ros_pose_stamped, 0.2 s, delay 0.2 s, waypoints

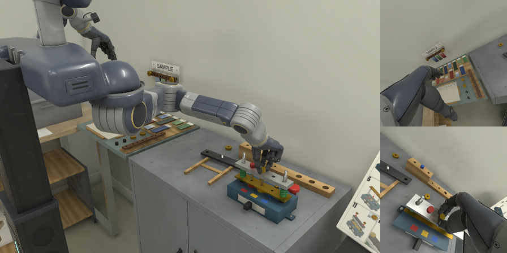R 483 -344 1033, 2 0 -100, 100 2 2, 10, tips 15 34 124, 24 57 125, 6 60 125, -10 43 56, -22 41 51. L 322 331 1303, 0 -1 -100, -97 -26 0, 96, tips 15 12 123, 21 -106 124, 4 -106 125, -13 -107 122, -28 -104 102. Base. Camera -253 -840 1555, 60 69 -40, 75 -67 -2
right_pose: {position: {x: 0.4829, y: -0.3439, z: 1.0329}, orientation: {x: 0.702, y: 0.712, z: 0.005, w: 0.008}}
right_gripper: {position: 0.0096}
right_thumb: {thumb_x: 0.0147, thumb_y: 0.0338, thumb_z: 0.1243}
right_index: {index_x: 0.0245, index_y: 0.0568, index_z: 0.1254}
right_middle: {middle_x: 0.0063, middle_y: 0.0599, middle_z: 0.1251}
right_ring: {ring_x: -0.0099, ring_y: 0.0428, ring_z: 0.0560}
right_little: {little_x: -0.0216, little_y: 0.0413, little_z: 0.0507}
left_pose: {position: {x: 0.3224, y: 0.3308, z: 1.3026}, orientation: {x: 0.794, y: -0.608, z: 0.001, w: 0.003}}
left_gripper: {position: 0.0960}
left_thumb: {thumb_x: 0.0150, thumb_y: 0.0120, thumb_z: 0.1231}
left_index: {index_x: 0.0211, index_y: -0.1057, index_z: 0.1242}
left_middle: {middle_x: 0.0040, middle_y: -0.1062, middle_z: 0.1253}
left_ring: {ring_x: -0.0125, ring_y: -0.1069, ring_z: 0.1215}
left_little: {little_x: -0.0281, little_y: -0.1044, little_z: 0.1022}
base: {forward: 0.0000, left: 0.0000, turn_left: 0.000}

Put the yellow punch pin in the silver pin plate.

right_pose: {position: {x: 0.4830, y: -0.3437, z: 1.0321}, orientation: {x: 0.702, y: 0.712, z: 0.002, w: 0.002}}
right_gripper: {position: 0.0113}
right_thumb: {thumb_x: 0.0147, thumb_y: 0.0318, thumb_z: 0.1243}
right_index: {index_x: 0.0246, index_y: 0.0586, index_z: 0.1253}
right_middle: {middle_x: 0.0064, middle_y: 0.0617, middle_z: 0.1252}
right_ring: {ring_x: -0.0100, ring_y: 0.0431, ring_z: 0.0558}
right_little: {little_x: -0.0210, little_y: 0.0408, little_z: 0.0516}
left_pose: {position: {x: 0.3226, y: 0.3310, z: 1.3026}, orientation: {x: 0.791, y: -0.612, z: 0.001, w: 0.003}}
base: {forward: 0.0000, left: -0.0001, turn_left: 0.000}
